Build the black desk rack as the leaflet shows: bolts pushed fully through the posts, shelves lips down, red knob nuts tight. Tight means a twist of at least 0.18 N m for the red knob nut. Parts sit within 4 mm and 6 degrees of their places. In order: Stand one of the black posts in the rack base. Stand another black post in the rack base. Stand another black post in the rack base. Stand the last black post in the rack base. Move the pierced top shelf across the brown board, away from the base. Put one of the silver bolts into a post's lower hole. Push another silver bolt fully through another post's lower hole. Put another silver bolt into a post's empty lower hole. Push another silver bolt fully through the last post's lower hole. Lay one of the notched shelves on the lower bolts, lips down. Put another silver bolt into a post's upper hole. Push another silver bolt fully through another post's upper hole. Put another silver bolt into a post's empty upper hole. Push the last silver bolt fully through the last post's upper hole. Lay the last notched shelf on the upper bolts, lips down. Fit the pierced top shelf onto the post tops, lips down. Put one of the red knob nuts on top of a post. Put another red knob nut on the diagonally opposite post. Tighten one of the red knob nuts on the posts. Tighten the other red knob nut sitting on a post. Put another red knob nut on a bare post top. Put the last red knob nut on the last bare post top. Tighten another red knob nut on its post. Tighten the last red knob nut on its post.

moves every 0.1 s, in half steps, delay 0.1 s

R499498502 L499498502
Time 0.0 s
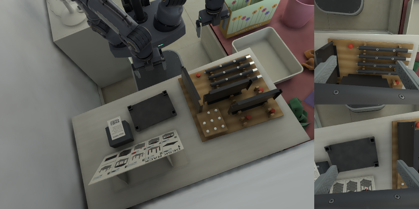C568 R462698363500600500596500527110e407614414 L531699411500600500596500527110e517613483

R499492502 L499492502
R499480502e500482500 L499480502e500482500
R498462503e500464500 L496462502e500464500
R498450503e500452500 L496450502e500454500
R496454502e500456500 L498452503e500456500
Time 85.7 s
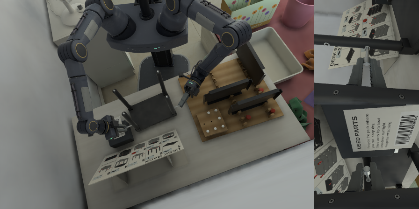C568 R418747311541590516464501593013e386658371 L489745337446503416503600501012e550671382

R542500519 L464498489
R542500519 L464498489
R540502519e523494500 L467498490
R529502515e520500497 L477498494
Re511504498
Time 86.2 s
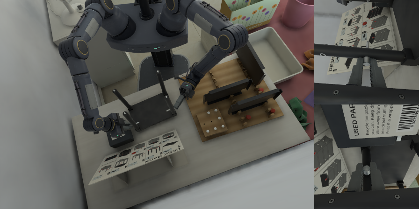C568 R425746314541590516464501593013e390655372 L484745335446503416503600501012e547672380

R514502507
hold
hold
R511502506 L488498498
R505502504 L494498500
R499502502 L499498504
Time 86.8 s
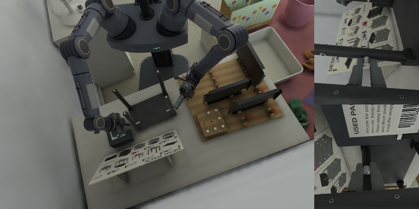C568 R425746314541590516464500593013e391655372 L484745335446503416503600501012e547672380

R494502500501500498513 L504498506500502500514
R494502500 L504498506
hold
hold
hold
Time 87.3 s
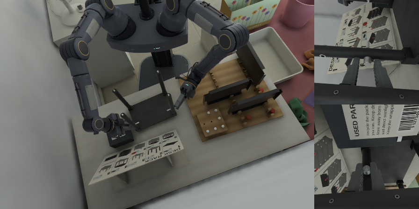C568 R424747313542589516464500593021e390656372 L484745335445503416503600501026e547672380

hold
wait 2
R484498496 L514498507501500498500
R469498491 L531496515501502496500
R462500488 L540490525508504488500e506448513
R466500488 L538480531516506480500
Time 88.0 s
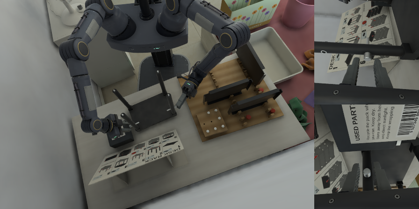C568 R421747312542589516463500593026e389657371 L488745337445504417504600502026e549670382

R477500494 L527466527522512468500
L517458519527516459500
L506450502529522453500
L500452487528526453500
L503460473523526453500
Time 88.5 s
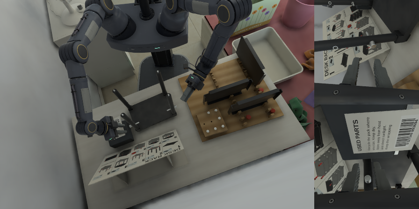C568 R417747310542589516463500593026e387659371 L494737342442537427534592519026e541638389

L513470464521526452500
L524486457516526455500
L534498453512524455500
L543510450510524455500
L549520447509524452500
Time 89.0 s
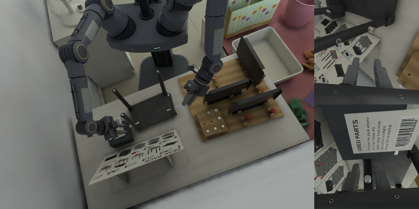C568 R417747310542589516464500593026e387659371 L498731332450570449572566520026e528620397

L556532446507524450500
L563542442506526447500
L564548444506526447500
L563550448504524446500
L556542456502520454500
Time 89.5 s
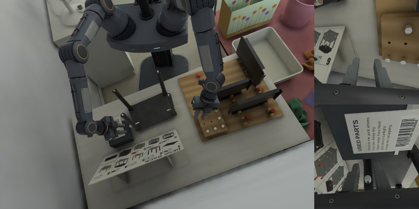C568 R417747310542589516464500593026e387659371 L514740316477590463596526504026e511625385

L543534469502516465500
L525520483501508479500
L508508494
L501500503499500497500e489506496
hold
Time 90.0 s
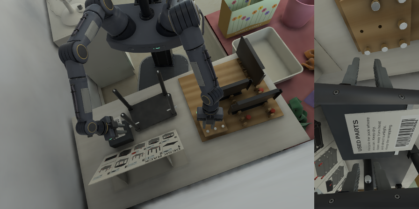C568 R416747310542589516464500593026e387659371 L523747309497594466600500493026e501634377

hold
L499514497
L499530491
L500542489
L500542489
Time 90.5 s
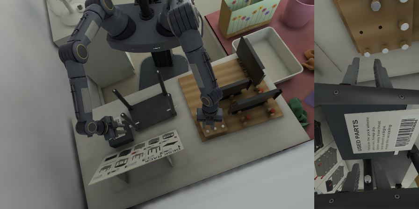C568 R416747310542589516464500593026e387659371 L523750308498594466600500492026e501637376

L499534491
L499522496
L499508497
hold
hold
